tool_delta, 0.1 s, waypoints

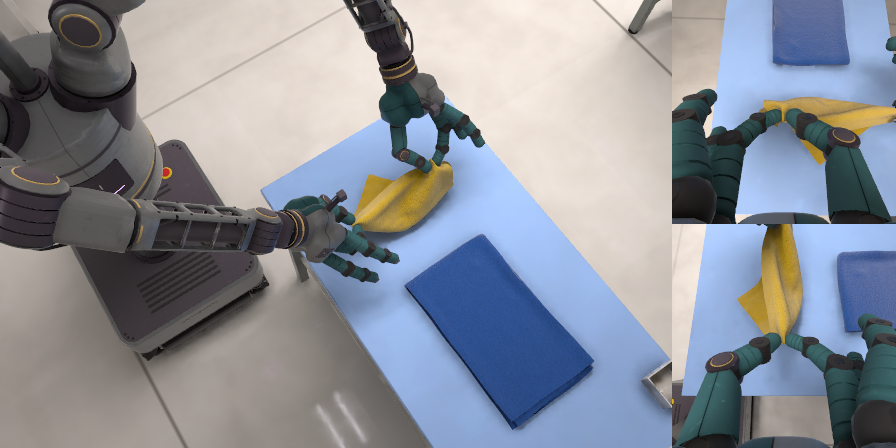R -30 1486 596, 52 79 34, 54 0 -84, 5, tips 0 -20 231, 37 132 228, 0 14 233, -37 132 228. L 169 1458 759, 33 79 -51, -83 -1 -56, 4, tips 0 18 232, 37 -122 233, 0 -14 234, -37 -123 233. Camera 2396, -4 93 37, 100 5 0

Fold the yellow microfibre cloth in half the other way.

R506501494500500501498t500502499i500509495m500500500r500509495 L507498497500501500496t500495498i500498499m500507497r500498499
